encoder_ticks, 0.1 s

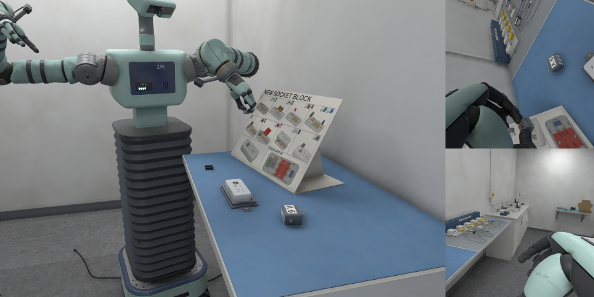R joints -29 81 73 120 126 -76 73, 353 -402 413, 36 60 -72, 93 -33 18, 39, tips 13 4 104, 13 74 105, 6 37 62. L joints 88 34 -64 74 84 -122 91, 622 148 228, -6 44 -90, -99 -12 0, 5, tips 15 -26 90, 15 -49 92, 5 -38 54. Torso joints 284. Base. Camera 1389 -300 373, -87 41 -28, 43 90 -1
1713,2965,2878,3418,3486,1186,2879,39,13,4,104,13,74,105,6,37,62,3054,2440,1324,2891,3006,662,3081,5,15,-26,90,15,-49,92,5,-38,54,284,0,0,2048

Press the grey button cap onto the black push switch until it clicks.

1713,2965,2877,3418,3486,1187,2879,40,13,3,105,13,74,105,6,37,62,3018,2396,1311,2843,2913,769,3017,0,15,-29,89,16,-46,90,5,-38,54,284,0,0,2048
